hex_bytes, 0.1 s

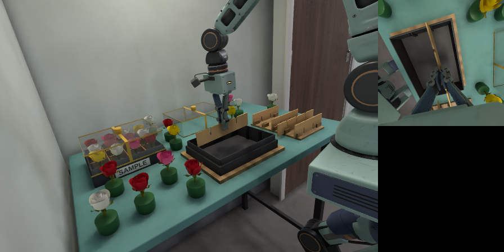R 89 268 685, 3 100 2, -53 0 85, 2. Base. Camera 371, -4 35 93, 99 12 0

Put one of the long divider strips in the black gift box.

7FF80381F7FF813800FFF800800800
